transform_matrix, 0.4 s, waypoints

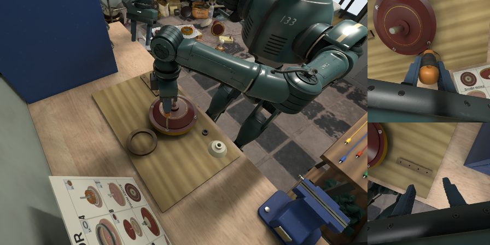R 447 -333 193, 28 20 -94, 57 -82 0, 54. L 543 26 205, 0 0 -100, 46 89 0, 30. Base. Camera 750 355 667, -38 -43 -82, -82 57 8
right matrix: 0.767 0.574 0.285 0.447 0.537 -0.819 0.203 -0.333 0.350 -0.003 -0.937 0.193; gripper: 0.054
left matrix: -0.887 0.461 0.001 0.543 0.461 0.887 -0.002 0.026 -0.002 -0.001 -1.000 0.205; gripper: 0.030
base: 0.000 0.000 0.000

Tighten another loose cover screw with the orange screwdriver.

right matrix: 0.766 0.577 0.283 0.447 0.539 -0.817 0.205 -0.333 0.350 -0.004 -0.937 0.193
left matrix: -0.838 0.546 0.008 0.543 0.546 0.838 -0.007 0.026 -0.010 -0.002 -1.000 0.207; gripper: 0.019
